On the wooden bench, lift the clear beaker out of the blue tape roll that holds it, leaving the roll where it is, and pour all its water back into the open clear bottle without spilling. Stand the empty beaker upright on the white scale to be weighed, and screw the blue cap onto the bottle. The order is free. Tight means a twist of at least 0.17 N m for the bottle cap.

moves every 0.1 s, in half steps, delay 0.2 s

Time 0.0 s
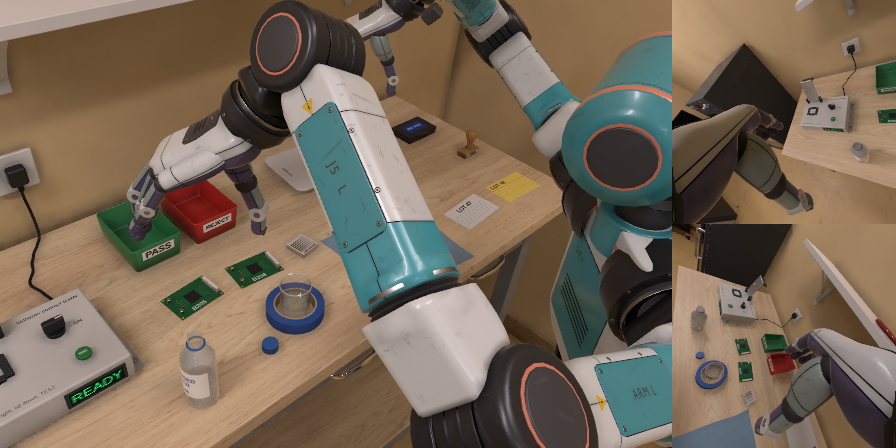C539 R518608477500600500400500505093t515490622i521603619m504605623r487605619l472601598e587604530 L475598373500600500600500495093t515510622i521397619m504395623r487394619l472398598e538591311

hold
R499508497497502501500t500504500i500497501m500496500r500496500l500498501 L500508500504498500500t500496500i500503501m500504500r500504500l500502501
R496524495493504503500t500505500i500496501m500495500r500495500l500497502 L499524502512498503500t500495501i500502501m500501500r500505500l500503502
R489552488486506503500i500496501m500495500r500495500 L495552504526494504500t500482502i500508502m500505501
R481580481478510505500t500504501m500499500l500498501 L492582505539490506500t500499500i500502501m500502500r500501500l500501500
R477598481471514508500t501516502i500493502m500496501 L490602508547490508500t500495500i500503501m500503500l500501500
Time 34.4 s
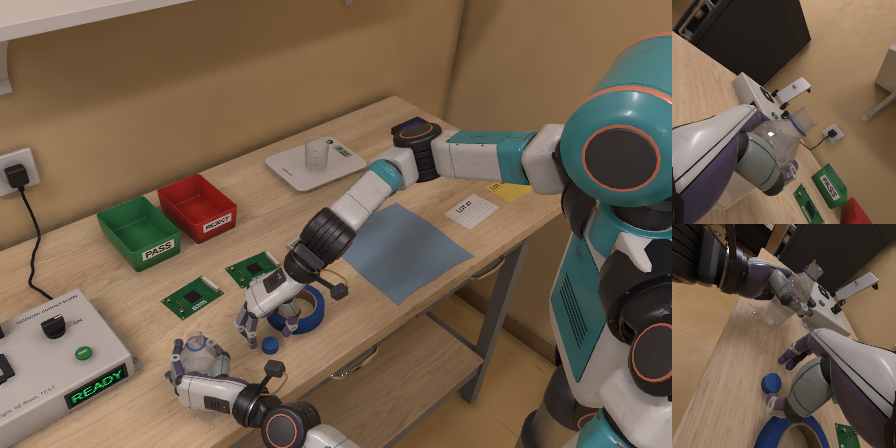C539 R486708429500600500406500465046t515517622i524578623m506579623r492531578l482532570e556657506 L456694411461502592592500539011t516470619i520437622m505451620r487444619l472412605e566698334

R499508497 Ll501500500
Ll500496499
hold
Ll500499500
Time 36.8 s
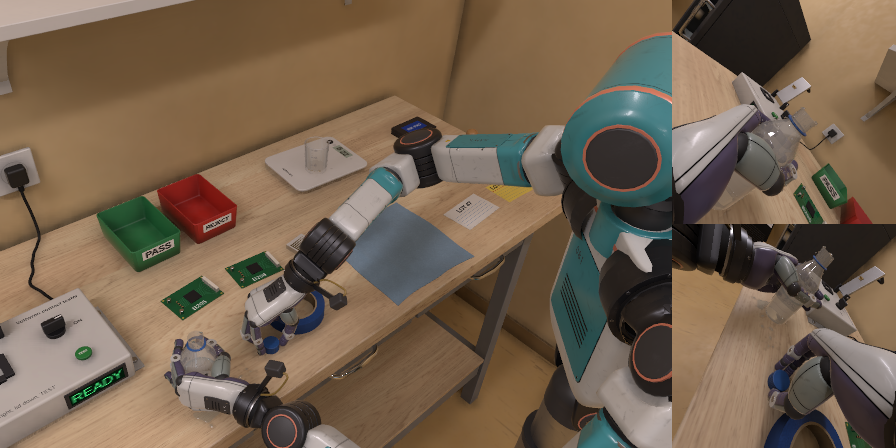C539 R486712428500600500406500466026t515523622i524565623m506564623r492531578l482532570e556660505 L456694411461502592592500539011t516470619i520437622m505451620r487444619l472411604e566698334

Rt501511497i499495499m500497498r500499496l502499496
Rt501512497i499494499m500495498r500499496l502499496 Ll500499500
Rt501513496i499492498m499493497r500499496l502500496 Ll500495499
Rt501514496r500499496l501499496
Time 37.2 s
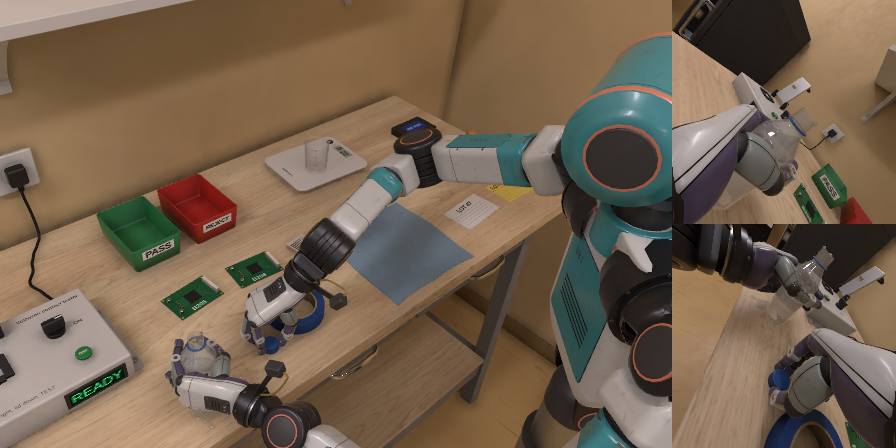C539 R486712428500600500406500466023t515526622i524564623m506564623r492530575l483531567e556660505 L456694411461502592592500539011t516470619i520437622m505451620r487444619l472413604e566698334

Rt501515496r500499496l501499496 Ll501500500
R500492500m500493497r500499496l501500496
R500480500t502516495i498492498r500499496
R501460498r500499496l500500498
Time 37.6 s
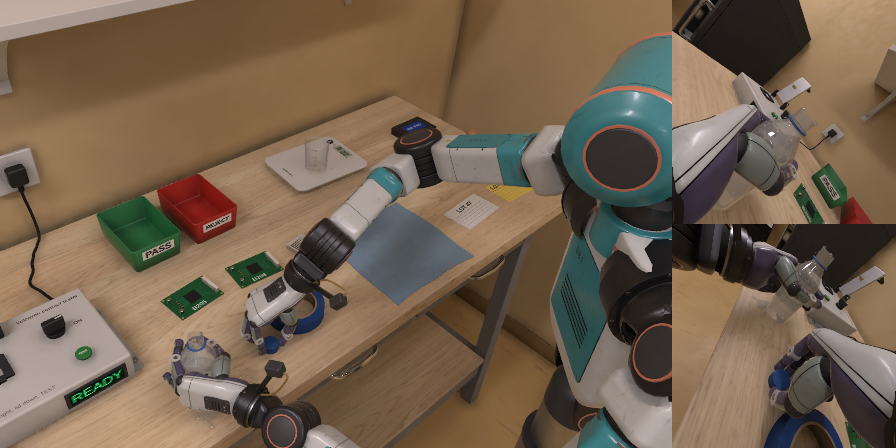C539 R486712428500600500406500466022t515526622i524563623m506564622r492529571l484530561e556660505 L456694411461502592592500539011t516470619i520437622m505451620r487444619l472409604e566698334

R501442498500498500500r500499496l500500498e489468507
R498426496500492500500t502517495i499491498m500492497r500500496
R493412493500486500500l500501499 Ll500501501
R489404488500480500500i499490498
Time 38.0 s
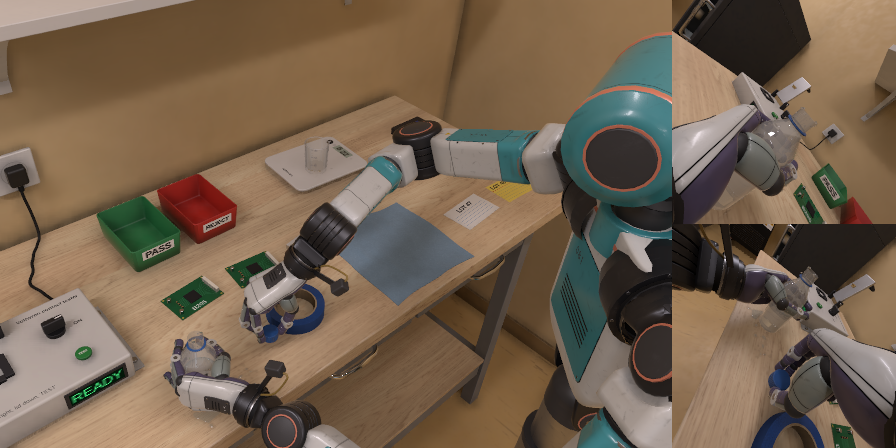C539 R486701428499600500406499465022t515527622i523563623m506564622r492528566l483530558e555656507 L456694411461502592592500539011t516470619i520437622m505451620r487444619l472410604e566698334

R486400484500476500500t502518494r500501498
R483404482501470498500
R481410481501468498500
R479428477498462499500t502519494m500491497r499500498 Ll500502500
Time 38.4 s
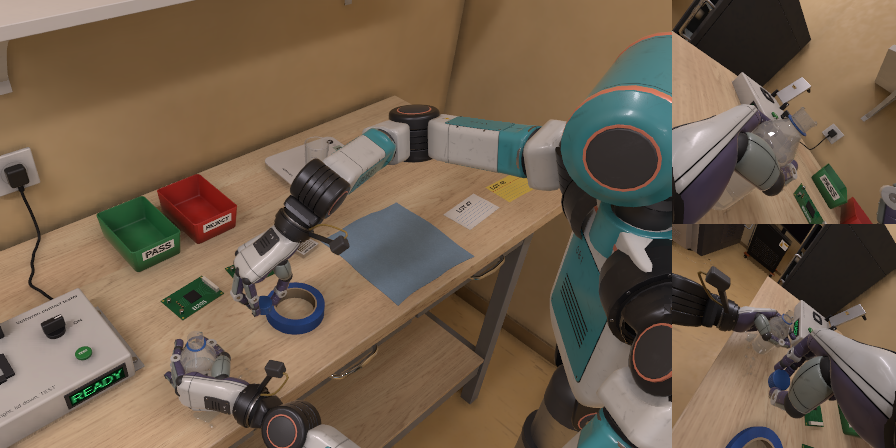C539 R483680425499600500413499450021t515526622i524562623m506564622r492529565l483531557e551646506 L456694411461502592592500539011t516470619i520437622m505451620r487444619l472411604e566698334

R475450472498452499500t502520493m500490496
R468470468500446500500 Ll500499500
R466484464499442502500 Ll500495498
R469496464499438502500
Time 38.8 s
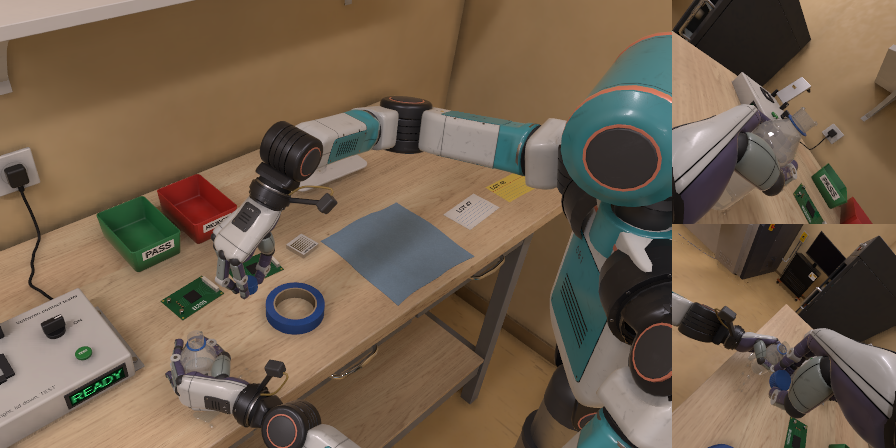C539 R478667420501600500434500425021t515527622i524562623m506564623r492529564l483531557e544639501 L456694411461502592592500539011t516470619i520437622m505451620r487444619l472413604e566698334

R466502464499438502500 Ll501500500
R463508465502438501500 L500498500
R462510467502438501500 L500498500
R466512467501442503500
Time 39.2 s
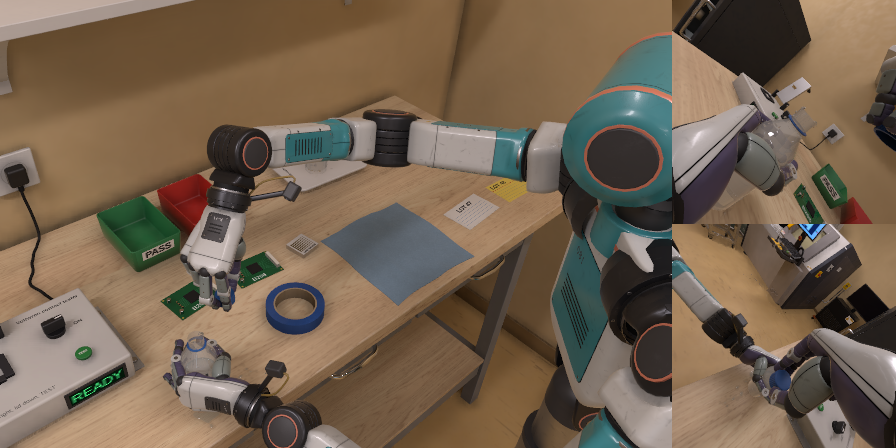C539 R470666412501600499475499403021t515527622i524562623m507564623r492529564l483531557e535638487 L456694411461502592592500539011t516470619i520437622m505451620r487444619l472409603e566698334

R468514468501446503500
R477512473502456501500
R486506482502470501500 Ll500501501
R491504492502484501500
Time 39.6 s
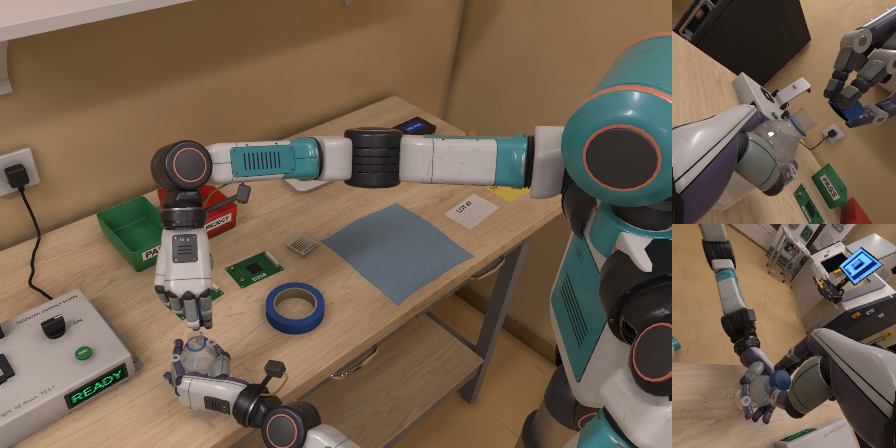C539 R463669404500600499518499402021t515527622i524562623m507564623r492529564l483531557e527634464 L456694411461502592592500539011t516470619i520437622m505451620r487444619l472410604e566698334

R496502500500494500500
hold
R502498501502500501500
Ll500502501
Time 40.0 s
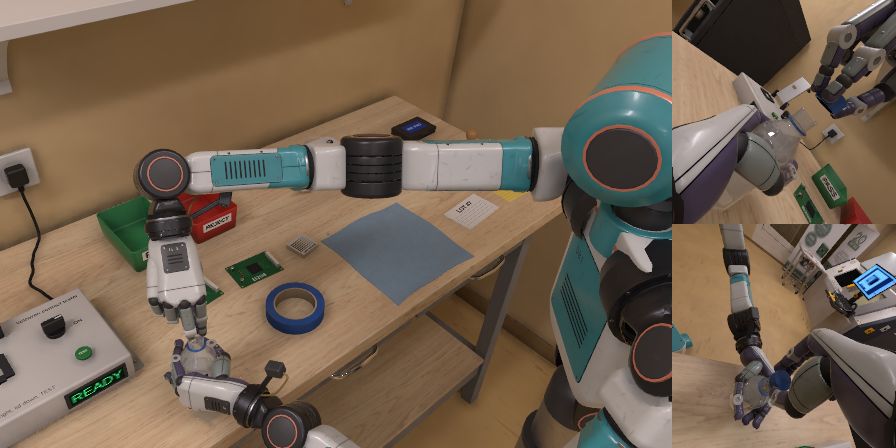C539 R461670403501600499529499404021t515527622i524562623m507564623r492529564l483531557e525629451 L456694411461502592592500539011t516470619i520437622m505451620r487444619l472411604e566698334

hold
hold
hold
hold
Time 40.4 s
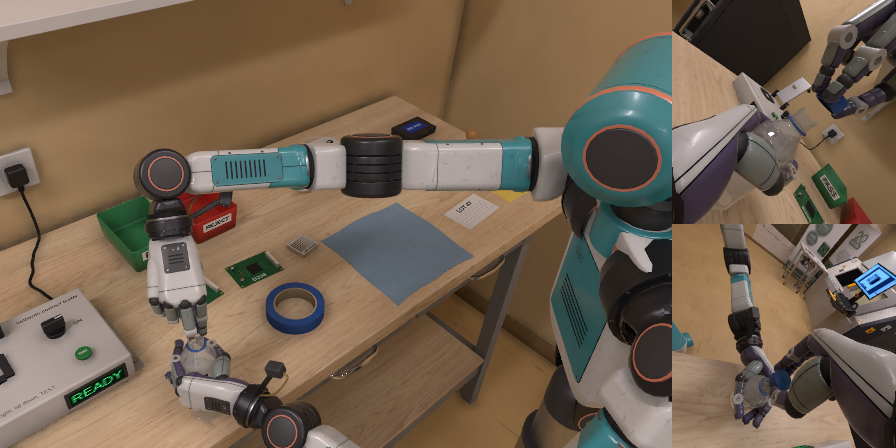C539 R461670403500600500529500404021t515527622i524562623m507564623r492529564l483531557e525629451 L456694411461501592592500539011t516470619i520437622m505451620r487444619l472412605e566698334

R500498500
R501502498502500501500t504526490i497487496m499486494
R502510494505500503500t504528489
R504518490510500504500i497486496m499485494
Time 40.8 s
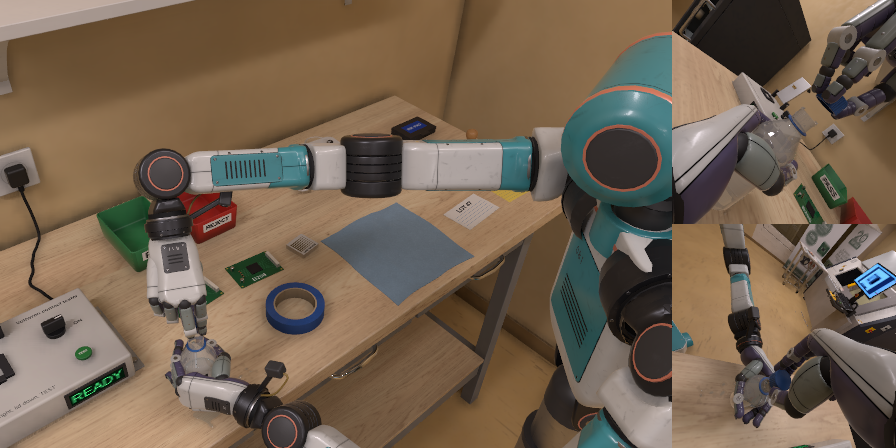C539 R461670403500600500529500404021t515527622i524562623m507564623r492529564l483531557e525629451 L456694411461502592592500539011t516470619i520437622m505451620r487444619l472412605e566698334

R504516490514500504500
R503512492514500504500
R503510495513500506500
R503510499511500505500
